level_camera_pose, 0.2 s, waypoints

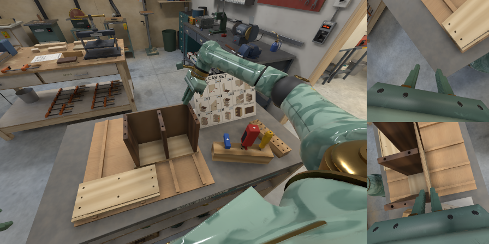R 9 378 513, -41 91 -11, -28 0 96, 14. L -510 468 83, -20 92 34, 78 36 -52, 40. Base. Head -30 45. Camera 1505, 0 71 71, 100 0 0
R502594378459591489472500596014 L372617271480592534578536448040 B500500500 E500500

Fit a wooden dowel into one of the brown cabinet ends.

R502594378459591488472500596014 L373621271480592534578536448040 E501500
